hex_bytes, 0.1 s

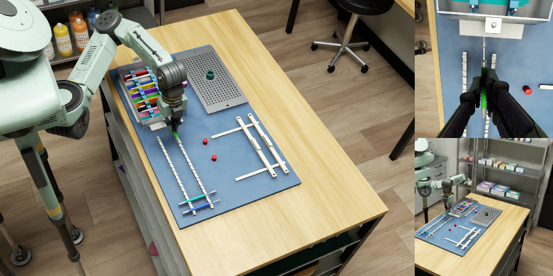R -45 1190 959, 0 100 0, 88 0 47, 6. Base. Camera 1289, 5 79 61, 100 -6 0

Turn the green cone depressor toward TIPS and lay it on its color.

8F07E97FE8018049B7FFF800800800
